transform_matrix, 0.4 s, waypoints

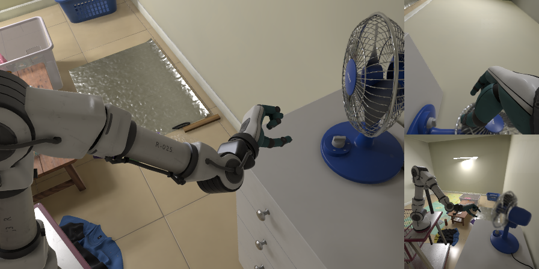R 873 -228 1127, 81 -36 -46, 52 80 29, 29, tips 15 16 125, 15 77 126, 6 44 74, -10 40 66. Camera 395 -541 1751, 41 52 -75, 72 -69 -9
matrix: -0.261 0.524 0.811 0.873 0.476 0.801 -0.364 -0.228 -0.840 0.291 -0.458 1.127; gripper: 0.029; thumb: 0.015 0.016 0.125; index: 0.015 0.077 0.126; middle: 0.006 0.044 0.074; ring: -0.010 0.040 0.066

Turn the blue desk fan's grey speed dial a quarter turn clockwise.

matrix: -0.501 0.217 0.838 0.961 0.112 0.976 -0.186 -0.274 -0.858 0.001 -0.513 1.056; thumb: 0.015 0.017 0.124; middle: 0.006 0.044 0.075
